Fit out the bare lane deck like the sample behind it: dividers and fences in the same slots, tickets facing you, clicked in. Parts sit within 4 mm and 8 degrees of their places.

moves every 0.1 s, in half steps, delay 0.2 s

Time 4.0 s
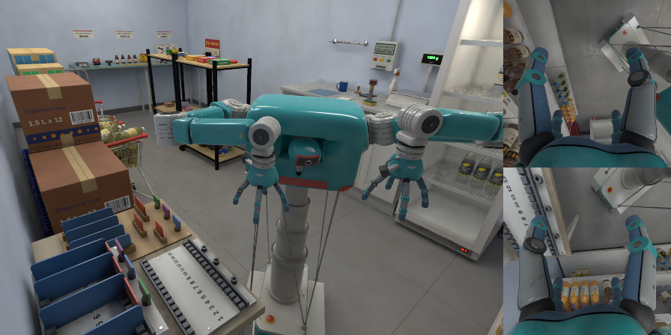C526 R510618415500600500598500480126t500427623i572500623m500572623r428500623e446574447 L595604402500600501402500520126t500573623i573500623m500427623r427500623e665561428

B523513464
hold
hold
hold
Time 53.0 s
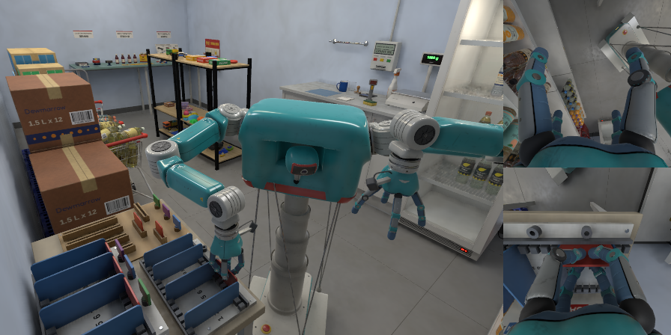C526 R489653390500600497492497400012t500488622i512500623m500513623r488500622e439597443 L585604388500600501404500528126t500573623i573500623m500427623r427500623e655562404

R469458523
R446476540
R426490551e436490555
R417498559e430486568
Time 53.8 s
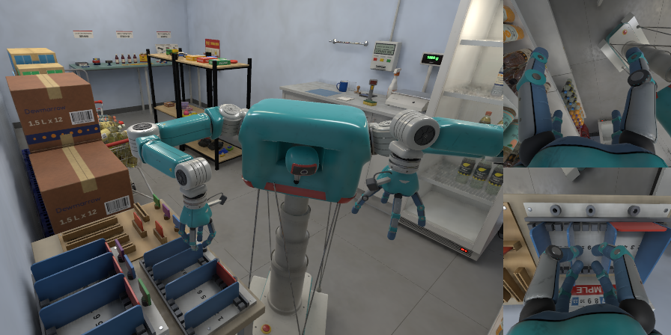C526 R465642406500600497492497400022t500483623i518500623m500518623r483500623e420589460 L585604388500600501404500529126t500573623i573500623m500427623r427500623e655562404

R411498562
R410500563503502500500
R410500563
R410500563
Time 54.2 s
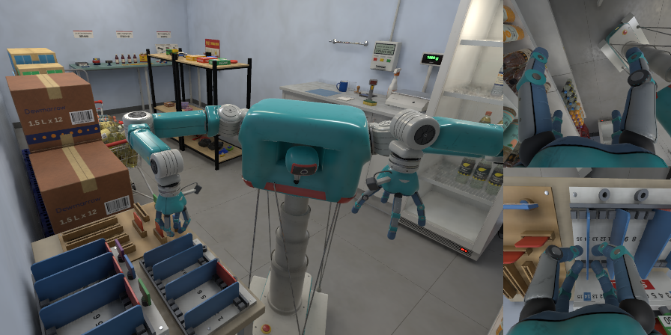C526 R445642420500600498492498400022t500483623i518500623m500517623r483500623e409586480 L585604388500600501404500528126t500573623i573500623m500427623r427500623e655562404

R410500563
R411500562503500500500e495460581
R412500560
R421500554
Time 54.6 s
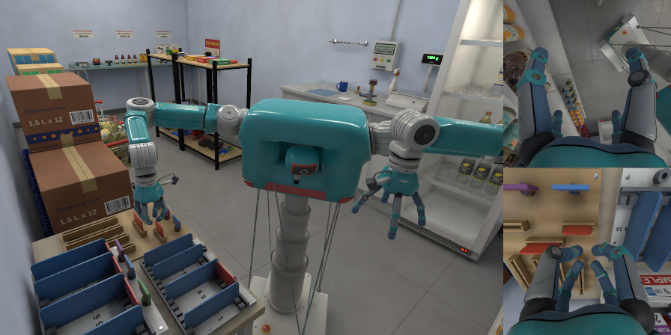C526 R425643434500600499492499400022t500483623i518500623m500517623r483500623e405579501 L585603388500600501404500528126t500573623i573500623m500427623r427500623e655562404

R432500548
R451498534
R472498521
R488498510
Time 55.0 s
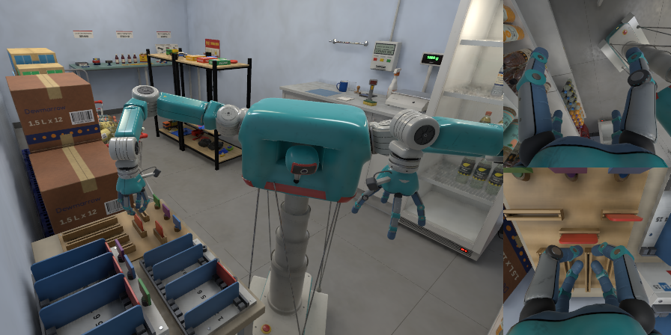C526 R409643445500600500491500400022t500483623i518500623m500517623r483500623e405572514 L585604388500600501404500528126t500573623i573500623m500427623r427500623e655562404

hold
hold
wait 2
R504504501
R509514505
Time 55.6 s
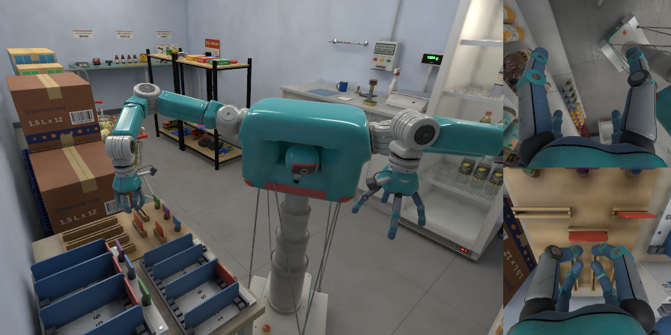C526 R406643447500600500491500400022t500483623i518500623m500517623r483500623e406570517 L585604388500600501404500528126t500573623i573500623m500427623r427500623e655562404

R513528510
R513536510
R510538507
R504534504t500504500i497500500m500497500r504500500
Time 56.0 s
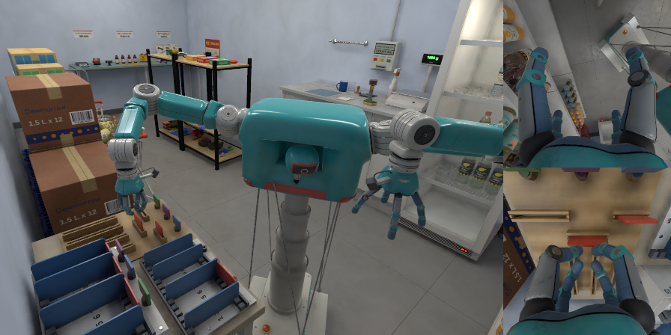C526 R407646448500600500491500400022t500483623i518500623m500517623r483500623e406571517 L585604388500600501404500528126t500573623i573500623m500427623r427500623e655562404

R501526501i496500500m500496500r505500500
R499518501t500504500m500496500
Rt500505500i496500500m500495500r505500500
R500500500i496500500m500495500r505500500
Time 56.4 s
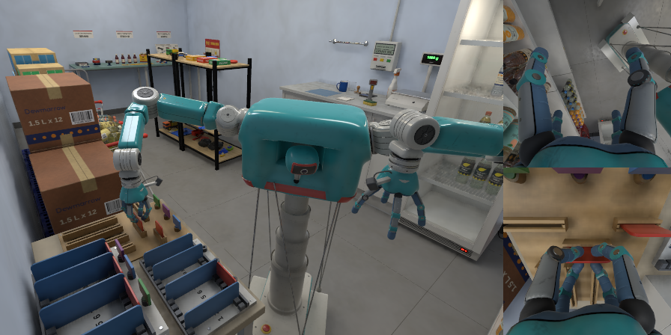C526 R409654449500600500491500400019t500484623i517500623m500516623r484500623e405574516 L585604388500600501404500528126t500573623i573500623m500427623r427500623e655562404

Rt500504500i496500500m500495500r505500500
R501496501t500501500i496500500m500495500r506500500
R501486501t500499500i496500500m500499500r500500499
R501474501t500501499i499500499m500498499r503500498
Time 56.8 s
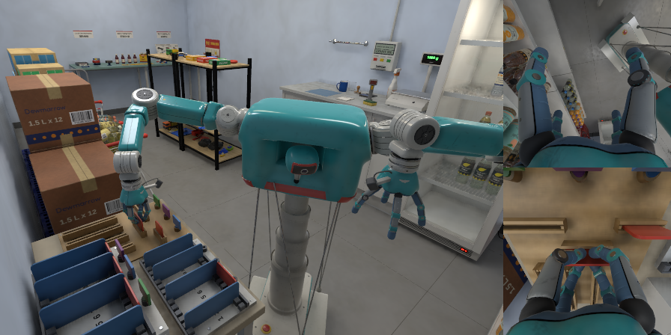C526 R409656449500600500491500400009t500489623i512500623m500511623r489500624e405575515 L585604388500600501404500528126t500573623i573500623m500427623r427500623e655562404

R500458503t500512494i486500492m500485491r516500490
R501444501t500521487i474500481m500472480r529500480
R508434494t500526481i467500472m500466470r535500470
R520432488t500524482i469500473
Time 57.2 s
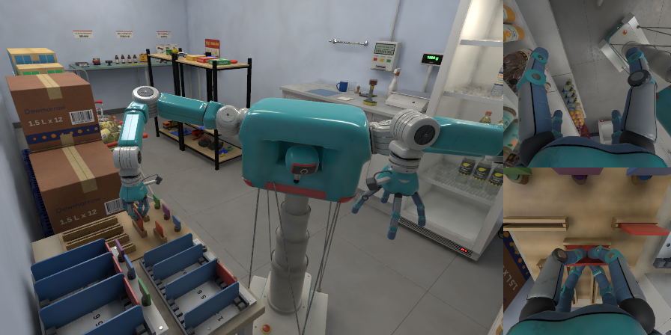C526 R409651449500600500491500400007t500490623i510500623m500510623r491500623e406572516 L585604388500600501404500528126t500573623i573500623m500427623r427500623e655562404

R543444475r533500471
R564460462m500468472
R579476451e493520441
R588486445e495528424
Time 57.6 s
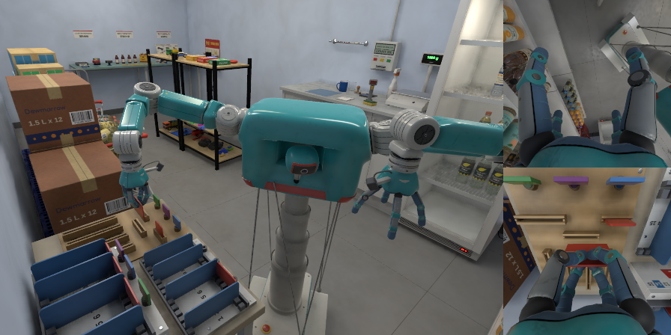C526 R414638445500600499491500400003t500492622i509500622m500508622r492500622e406570516 L585603388500600501404500528126t500573623i573500623m500427623r427500623e655562404

R592492444
R592494444
R592492444
R592492444
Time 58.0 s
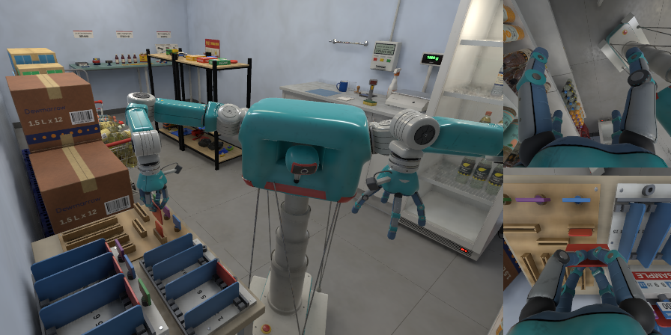C526 R433635434500600500491500400003t500492622i509500622m500508622r492500622e405576500 L585604388500600501404500528126t500573623i573500623m500427623r427500623e655562404

R592494444
R593494445
R589492447
R582494451
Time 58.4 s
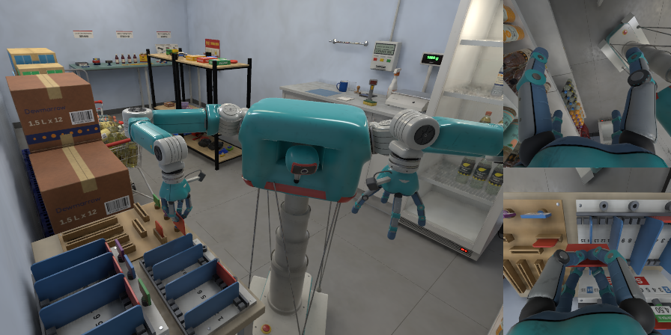C526 R453634421500600500491500400003t500492622i509500622m500508622r492500622e410583478 L585604388500600501404500528126t500573623i573500623m500427623r427500623e655562404

R567502462e542506438
R549510472e531508458
R528516485e519512477
R510520496499500499500e508514491
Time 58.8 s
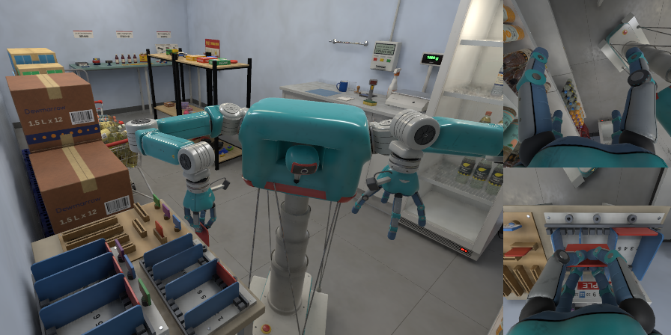C526 R469633410500600500491500400003t500492622i509500622m500508622r492500622e420585461 L585604388500600501404500528126t500573623i573500623m500427623r427500623e655561404

R503512500e501508499
Re501504499
hold
hold
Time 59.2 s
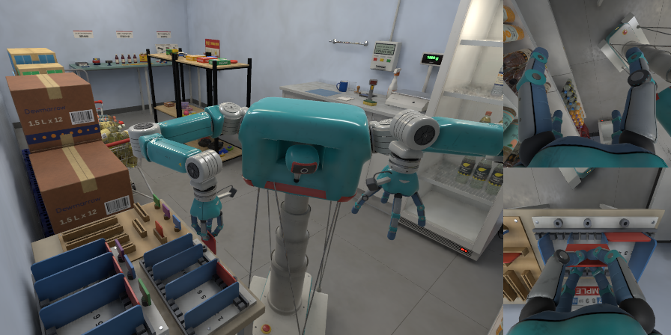C526 R474637407500600500491500400003t500492622i509500622m500508622r492500622e422588458 L585604388500600501404500529126t500573623i573500623m500427623r427500623e655561404

hold
R500502503497500500500
R500506503496500502500
R500508503
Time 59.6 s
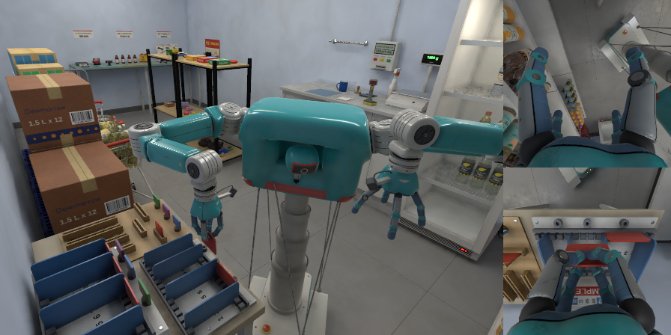C526 R474638407501600499491499400003t500492622i509500622m500508622r492500622e422588458 L585604388500600501404500528126t500573623i573500623m500427623r427500623e655561404

R501508501499500501500
R501514501
R500520503
R500528503
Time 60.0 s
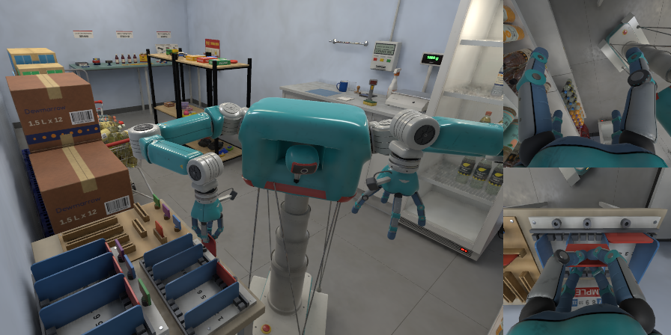C526 R475640407499600497491497400003t500492622i509500622m500508622r492500622e422589458 L585604388500600501404500528126t500573623i573500623m500427623r427500623e655561404

R501534501
R500538500
R500536500
R501528501
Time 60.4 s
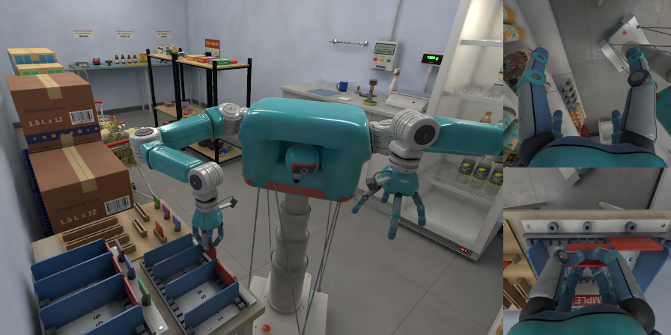C526 R474648407499600497491497400003t500492622i509500622m500508622r492500622e422592458 L585604388500600501404500528126t500573623i573500623m500427623r427500623e655561404

R500520503
R500516503
R501516501
R501512501
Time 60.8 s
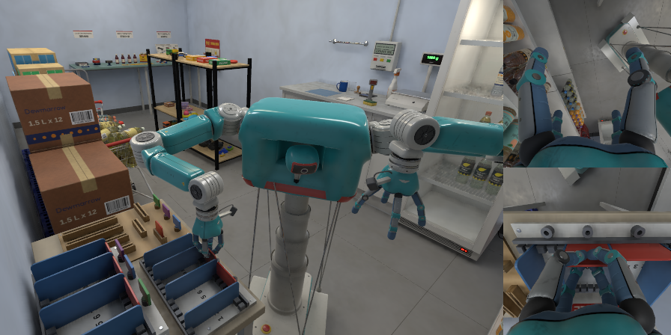C526 R474653407499600497491497400003t500492622i509500622m500508622r492500622e423596459 L585604388500600501404500528126t500573623i573500623m500427623r427500623e655561404

hold
R501500501
hold
hold
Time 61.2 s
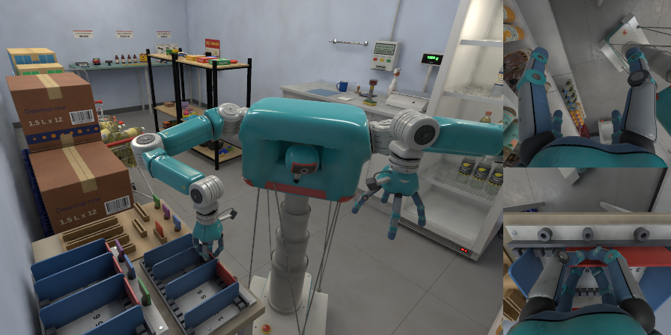C526 R474656407499600497491497400003t500492622i509500622m500508622r492500622e423598459 L585604388500600501404500528126t500573623i573500623m500427623r427500623e655561404

R500498503t500512492i482500488m500481487r519500488
R500496503t500501500i499500500m500499500r501500500
Rt500499500i501500500m500501500r499500500
R500494500t500498500i503500500m500503500r497500500
R500486500t500497499i503500499m500503499r497500499
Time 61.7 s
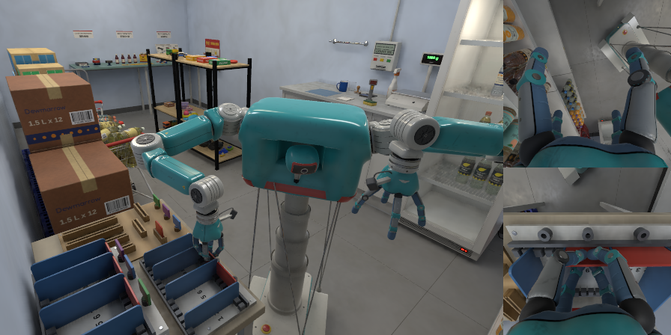C526 R474656407499600497491497400004t500491622i509500622m500508623r492500623e423598459 L585604388500600501404500528126t500573623i573500623m500427623r427500623e655561404

R500474500t500494500i507500500m500507500r493500500
R500456503t500492500i508500501m500508500r492500500
R499444504t500494500i506500501e494468500
R489446509t500498500i502500501m500503500r497500500e487464507
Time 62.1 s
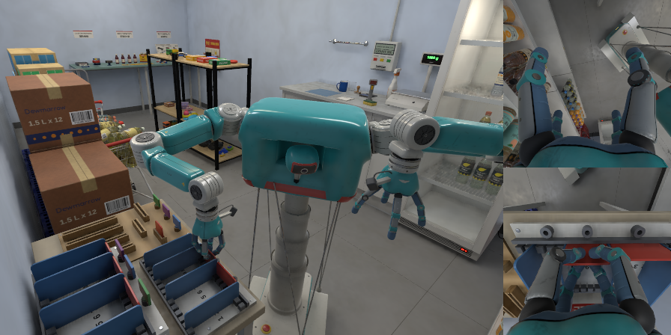C526 R474652407499600497491497400014t500486623i514500622m500513623r487500623e423596459 L585604388500600501404500528126t500573623i573500623m500427623r427500623e655561404

R476458516
R455474529
R439486541
R425498550501500499500
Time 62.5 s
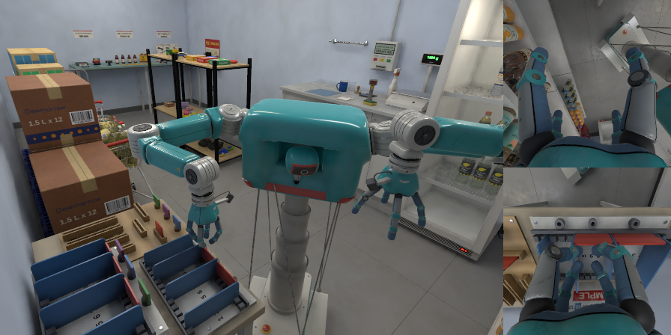C526 R471642410499600497491497400022t500482623i518500623m500518623r482500623e420590461 L585604388500600501404500528126t500573623i573500623m500427623r427500623e655562404

R416500553503500500500
R415502554
R415502557
R415502557501500499500
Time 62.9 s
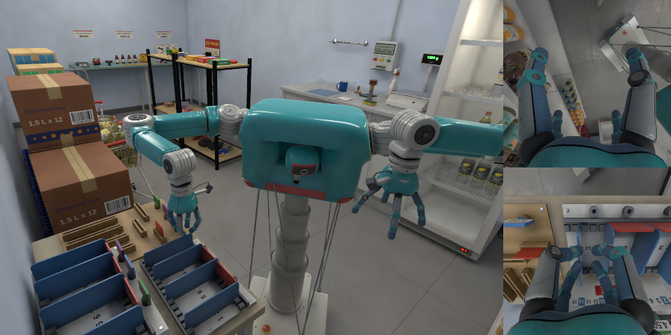C526 R454642421500600498491498400022t500483623i518500623m500518623r482500623e411586476 L585604388500600501404500528126t500573623i573500623m500427623r427500623e655562404

R416502553503500500500
R428500547
R440500540
R458500529
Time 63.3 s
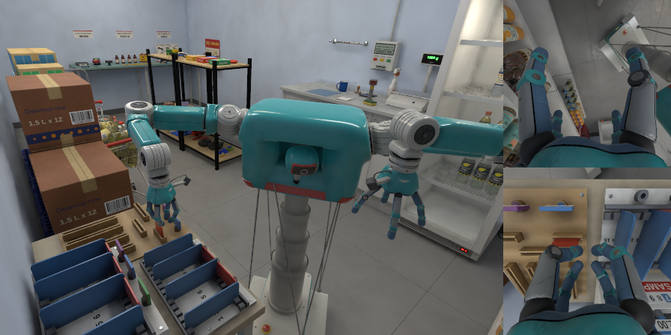C526 R435643433500600499491499400022t500483623i518500623m500518623r482500623e405581496 L585603388500600501404500528126t500573623i573500623m500427623r427500623e655562404

R475498518
R489498506
hold
hold
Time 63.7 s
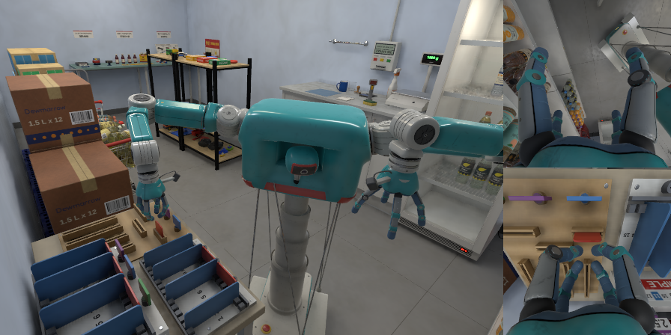C526 R427643438500600499491499400022t500483623i518500623m500518623r482500623e405577505 L585604388500600501404500528126t500573623i573500623m500427623r427500623e655562404

hold
R506508506
R510522507501500499500
R512536508e500506492
R510544507t500503500i496500500m500497500r504500500e498514493
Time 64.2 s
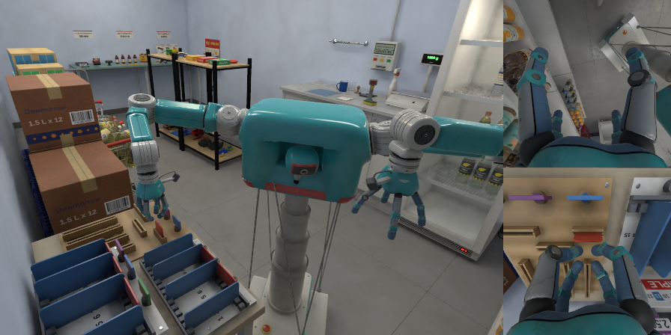C526 R427644438500600500491500400022t500483623i518500623m500518623r482500623e404577506 L585604388500600501404500528126t500573623i573500623m500427623r427500623e655562404

R506538506t500504500i495500500m500496500e498518496
R503530503i495500500r505500500
R501514501t500504500i494500500m500496500r505500500
Rt500504500i494500500m500496500r505500500
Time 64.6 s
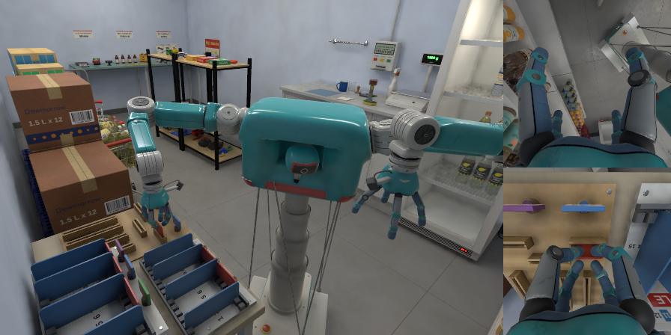C526 R429653439500600500491500400018t500485623i515500623m500516623r484500623e404580504 L585603388500600501404500528126t500573623i573500623m500427623r427500623e655561404

Ri494500500m500496501r505500500
R499496501t500504500i494500499m500496500r505500500
R499488501t500504500i499500499m500495500r500500499
R500476500t500505497i490500494m500491495r509500495
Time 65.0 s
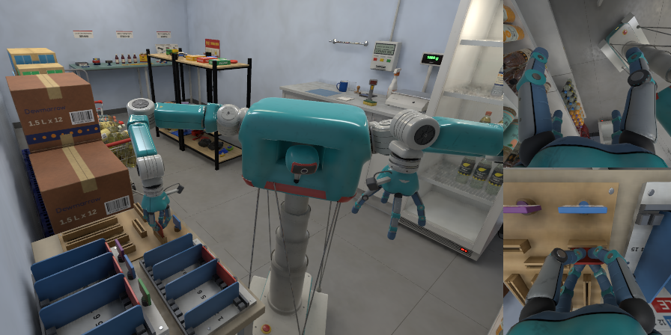C526 R429655439500600500491500400010t500489623i510500624m500512623r489500624e404581504 L585604388500600501404500528126t500573623i573500623m500427623r427500623e655562404

R501458501t500514491i476500484m500478485r523500484
R501444501t500521484i466500472m500468473r534500473
R508434497t500522483i465500469m500468472r534500471
R518432492i466500470r532500472
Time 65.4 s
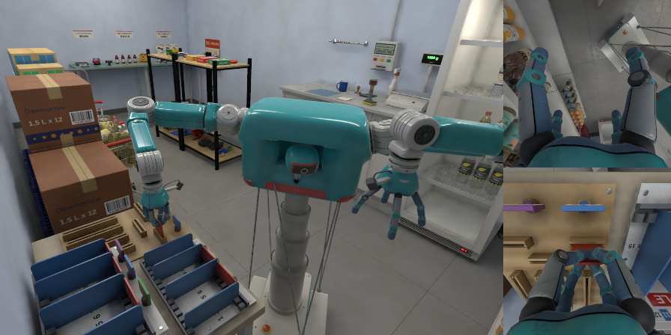C526 R429651439500600500491500400005t500491622i508500623m500509623r491500623e404579505 L585604388500600501404500528126t500573623i573500623m500427623r427500623e655562404

R539440479
R561454467
R578470458499500501500
R588482454
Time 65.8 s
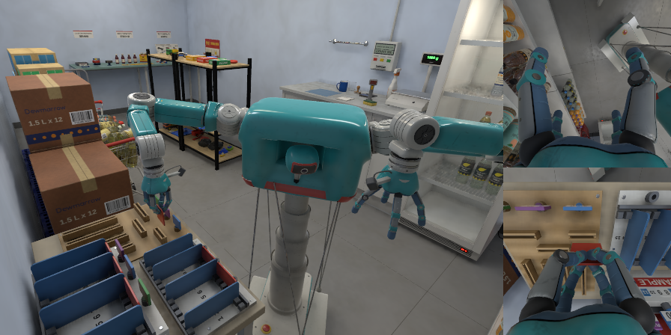C526 R434637437500600500491500400003t500493621i507500623m500509622r492500622e405576502 L585603388500600501404500528126t500573623i573500623m500427623r427500623e655561404

R591486454e523518406
R582490457e526512412
R566500466
R548510479
